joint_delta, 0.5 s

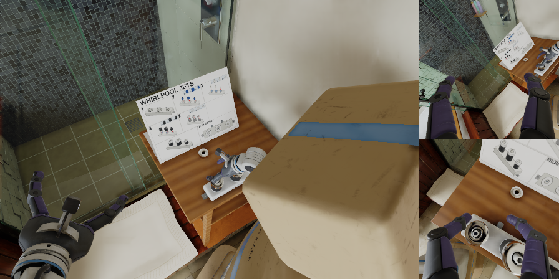R joints -19 9 -9 117 0 -62 99, 353 -255 113, 57 4 -82, 7 -100 0, 66, tips 0 -41 146, 0 41 146. L joints 92 51 -42 134 -76 -2 -170, 404 139 583, 59 -65 -49, -81 -41 -42, 126, tips 0 75 146, 0 -74 147. Torso joints 752. Base. Camera 114 178 1036, 30 -48 -82, -82 -57 3

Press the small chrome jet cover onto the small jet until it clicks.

R657491573249475593541499t500500500i500500500 L503500501501499502502500 T499 B500500500
